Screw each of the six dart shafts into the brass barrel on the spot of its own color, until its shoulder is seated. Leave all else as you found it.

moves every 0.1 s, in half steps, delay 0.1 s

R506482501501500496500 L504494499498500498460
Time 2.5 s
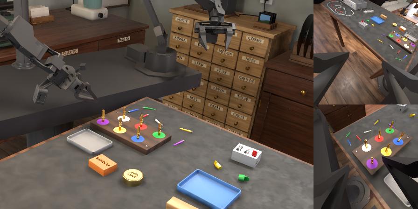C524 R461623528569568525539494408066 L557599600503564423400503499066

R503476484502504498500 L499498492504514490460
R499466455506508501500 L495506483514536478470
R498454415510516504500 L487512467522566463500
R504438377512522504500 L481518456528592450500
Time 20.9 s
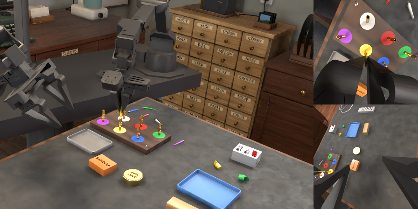C524 R459597443564577501481517403066 L483626514503600499594497467004

L499472496498642498500
L499472496498642498500
L499472494498642498500
L499470494498644498500
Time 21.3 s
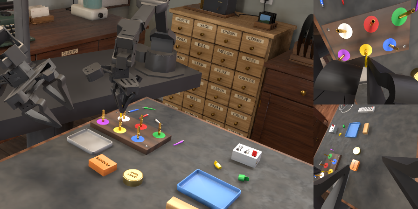C524 R459597443564577501481517403066 L483626514503600499537498407004

L501470494498644498500
L501470494498642498500
L501470492498642498500
L501470492498642498500
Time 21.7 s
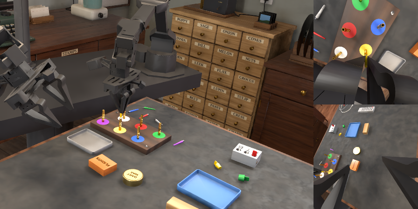C524 R459597443564577501481517403066 L483626514503600499454501411004

L502470490498642500500
L502470490496642499500
L500470490496634499500
L500470490496594499500
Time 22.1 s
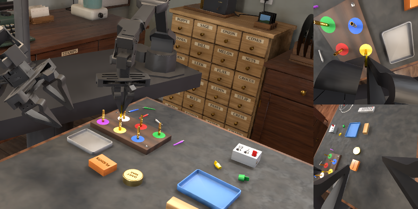C524 R459597443564577501481517403066 L483626515503600500403503477004

L500470490494542501510
L499470492491468503509
L499472492491410503500
L499472492489372504500
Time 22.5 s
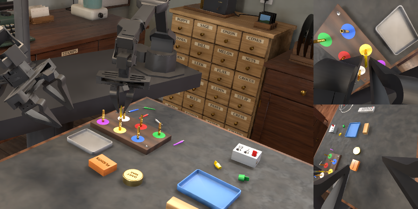C524 R459597443564577501481517403066 L483626514503600500400503494013

L502472490489362504500
L500472490489360504500
L500472490489358504500
L500472490489358504500
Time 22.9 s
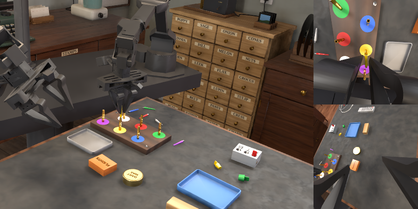C524 R459597443564577501481517403066 L483626514503600500436502423013

L499472492489358504500
L499472492489358504500
L499472492489358504500
L499472492489358504500
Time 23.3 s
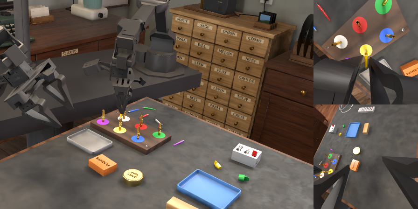C524 R459597443564577501481517403066 L483626514503600500517499401013

L499470492489358504500
L499470492489358504500
L499470492489358504500
L499470492489358504500
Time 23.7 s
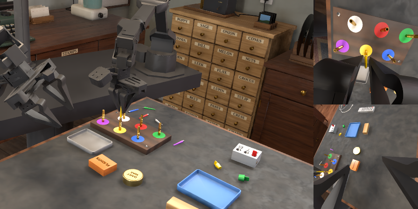C524 R459597443564577501481517403066 L483626514503600499585497448013

L499472492489358504500
L499472492489358504500
L499472494489360504500
L499472494489358504500
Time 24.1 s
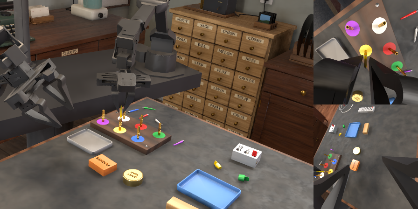C524 R459597443564577501481517403066 L483626514503600499595497530013

L499472494489358504500
L499472494489358504500
L499470494489358504500
L499472494489358504500
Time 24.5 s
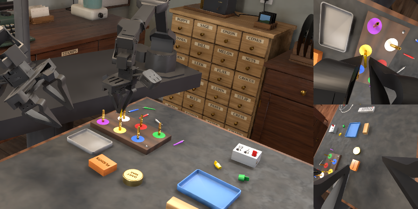C524 R459597443564577501481517403066 L483626514503600499540499592013

L499472494489358504500
L499472492489360504500
L499472492489360504500
L499472492489360504500
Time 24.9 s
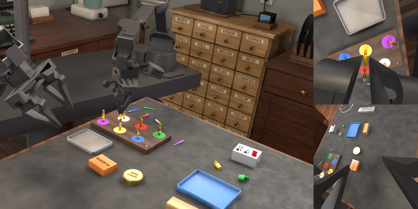C524 R459597443564577501481517403066 L483626514503600499457502590013

L499472492489366504500
L499472492491404505500
hold
hold
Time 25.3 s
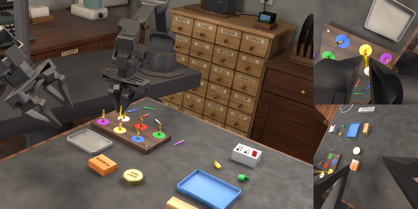C524 R459597443564577501481517403066 L483626514503600499409503541013

L499472492494496501500
hold
hold
L499472492494546501487
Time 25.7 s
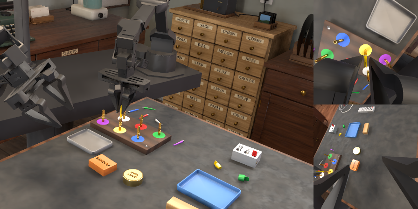C524 R459597443564577501481517403066 L483626514503600500408503538013

L499470492496594499500
L499470492496632499500
L497470493496640499500
L497470493496640499500
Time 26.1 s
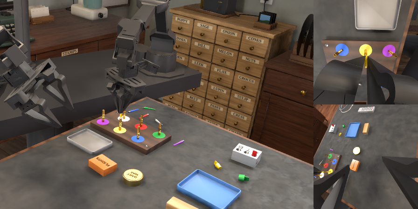C524 R459597443564577501481517403066 L483626514503600500440502580004

L497470493498640500500
L497472493498642500500
L497472493498642498500
L497470493498642498500
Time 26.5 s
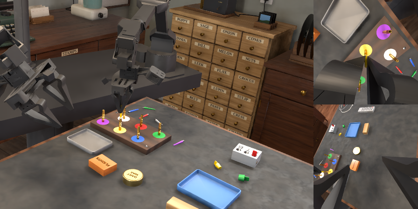C524 R459597443564577501481517403066 L483626514503600499521500598004

L497470493498642498500
L499470494498642498500
L499470494498642498500
L499470494498642498500
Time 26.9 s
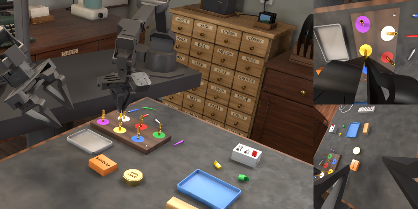C524 R459597443564577501481517403066 L483626514503600499587498549004

L499472494498642498500
L499472494498642498500
L499472494498642498500
L501472494498642498500
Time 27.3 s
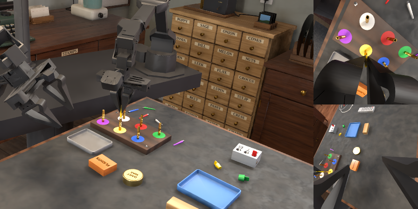C524 R459597443564577501481517403066 L483626514503600499594497466004

L501470492498642498500
L499470492498642498500
L499470494498642498500
L499470494498640498500
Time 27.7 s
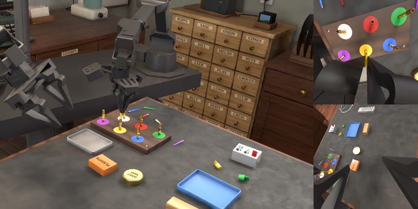C524 R459597443564577501481517403066 L483626514503600499536498407004

L499470494498642500500
L499470494498642500500
L499470494498642500500
L499470494498640500500
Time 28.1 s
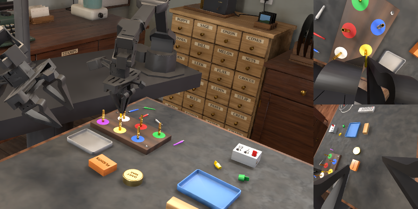C524 R459597443564577501481517403066 L483626514503600499453501412004

L499470494498640498500
L499470494498640500500
L499470492496634499500
L499470492496594499500
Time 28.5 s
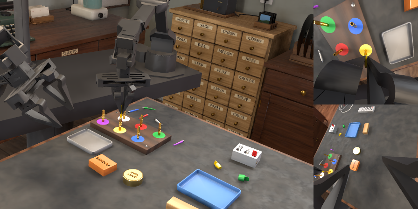C524 R459597443564577501481517403066 L483626514503600499403503477004

L499470492494540501510
L499470492491468503509
L499470492491412503500
L499470492489374504500
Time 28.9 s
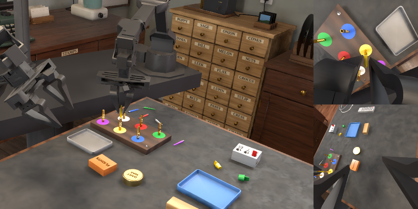C524 R459597443564577501481517403066 L483626514503600499400503493013

L499470492489362504500
L499470492489358504500
L499470492489358504500
L499470492489358504500
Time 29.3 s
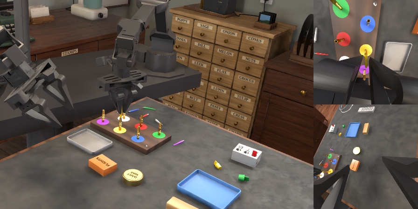C524 R459597443564577501481517403066 L483626514503600499437501422013

L499470492489358504500
L499470494489358504500
L499470494489358504500
L499470494489358504500
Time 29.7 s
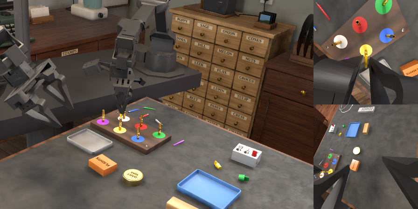C524 R459597443564577501481517403066 L483626514503600499517499402013

L499470494489358504500
L499470492489360504500
L499470492489360504500
L497470491489360504500
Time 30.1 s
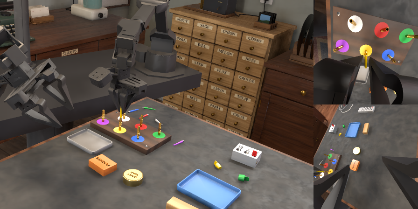C524 R459597443563577501481517403066 L483626514503600499586497448013

L497470493489358504500
L497470493489358504500
L499470494489358504500
L499470494489358504500
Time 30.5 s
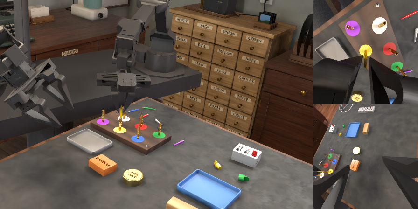C524 R459597443563577501481517403066 L483626514503600499595497531013

L499470494489360504500
L499470494489360504500
L499470494489358504500
L499470494489358504500
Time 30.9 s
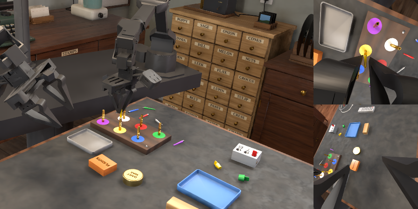C524 R459597443563577501481517403066 L483626514503600499540499592013

L499470494489358504500
L499470494489358504500
L499470494489358504500
L499470494489358504500
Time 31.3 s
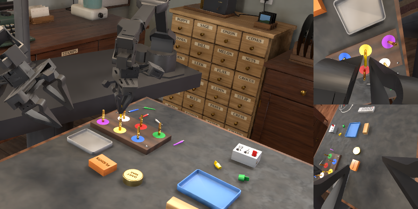C524 R459597443563577501481517403066 L483626514503600499456502590013

L499470494489366504500
L499470494491406505500
L499470494491452503500
hold
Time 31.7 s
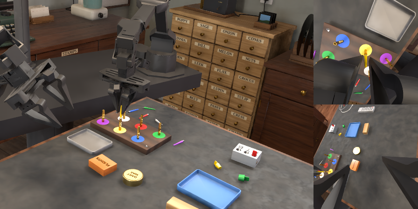C524 R459597443563577501481517403066 L483626514503600499409503540013

hold
L499470494494546501487
L501470492496594499500
L501470492496632499500
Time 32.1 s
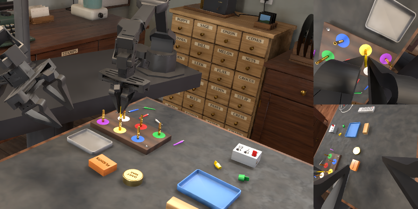C524 R459597443563577501481517403066 L483626514503600499413503549004

L499470494498640500500
L499470494498640500500
L499470494498640500500
L499470494498642500500
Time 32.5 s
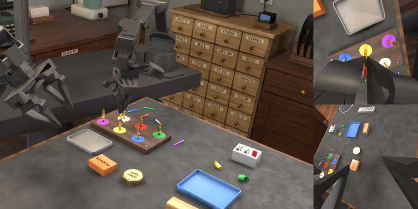C524 R459597443563577501481517403066 L483626514503600499478501598004

L497470493498642500500
L497470493498642498500
L499470494498640498500
L499470494498642498500
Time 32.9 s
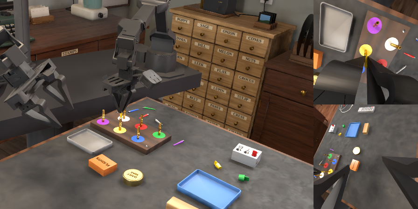C524 R459597443563577501481517403066 L483626514503600499559499581004

L499470494498642498500
L499470494498642498500
L499470494498642498500
L501470494498642498500
